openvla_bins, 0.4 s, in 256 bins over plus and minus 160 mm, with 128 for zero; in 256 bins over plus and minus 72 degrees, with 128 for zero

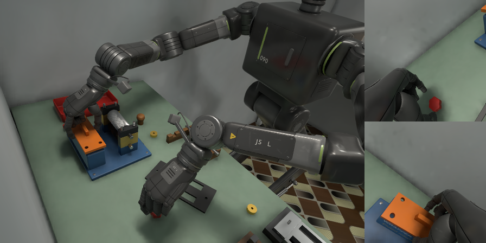R -283 28 655, -14 79 60, -78 29 -56, 35, tips 15 12 124, 16 79 125, 6 45 63, -10 43 56, -22 42 51. L -59 198 546, -15 79 60, 77 -28 57, 28, tips 15 -17 124, 15 -77 125, 6 -43 74, -10 -40 66, -21 -39 60. Base. Camera 544, 14 -79 -60

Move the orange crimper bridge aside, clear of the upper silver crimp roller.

127 132 131 128 128 128 53 128 128 128 128 128 128 128 128 128 128 128 128 128 128 128 128 128 128 128 128 128 75 128 128 128 128 128 128 128 128 128 128 128 128 128 128 128 128 128 128
